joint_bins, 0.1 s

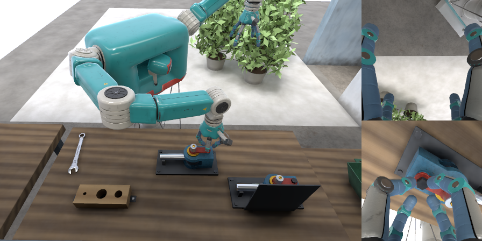R joints 91 32 -81 80 95 -83 -144, 499 -73 130, 0 0 -100, -87 -50 0, 24, tips 0 -19 123, 19 0 123, 0 19 123, -19 0 123. L joints 143 100 -114 121 -57 98 -46, 309 372 349, 0 0 -100, 0 -100 0, 126, tips 0 73 123, 73 0 123, 0 -73 123, -73 0 123. Torso joints 462. Base. Camera 758 -487 727, -50 50 -70, 70 72 1

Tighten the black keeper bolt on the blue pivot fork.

130 128 122 127 130 133 127 50 128 128 128 128 128 128 128 128 128 128 128 128 128 128 128 128 128 128 128 255 128 128 128 128 128 128 128 128 128 128 128 128 129 128 128 128
